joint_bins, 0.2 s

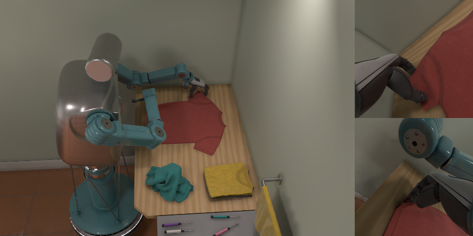R joints 61 -14 -87 83 40 -56 16, 316 262 797, 1 9 -100, 18 98 9, 0, tips 12 46 122, 21 50 124, 1 54 125. L joints 38 24 -12 86 17 -72 17, 616 328 786, 2 1 -100, -99 -14 -2, 70, tips 14 -4 124, 22 -89 125, 4 -89 126. Torso joints 248. Base. Camera 239 -1271 2220, 11 70 -71, 99 -14 2

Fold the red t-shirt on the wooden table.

128 128 128 128 128 128 128 0 128 128 128 128 128 128 128 128 128 128 128 128 128 128 128 128 142 128 118 128 127 134 128 128 131 127 128 128 128 128
